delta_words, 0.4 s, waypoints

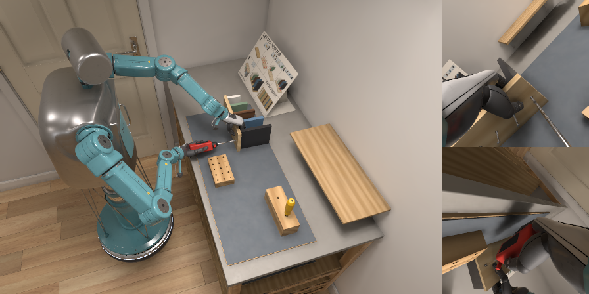R -77 1148 936, 96 3 27, -24 51 83, 36, tips 12 21 124, 22 71 125, 4 73 125. L 73 1126 1002, 4 100 1, -98 5 -17, 9, tips 16 -41 122, 21 -64 127, 4 -64 125. Base. Camera 1219, 0 78 63, 100 0 0

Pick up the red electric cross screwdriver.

R right 12 up 3 tipaway 0 close 15t506536488i498475492m500485495 L left 9 down 17 near 5 cw 1 tipleft 2 close 9t505463477i498538481m501519492 B500500500
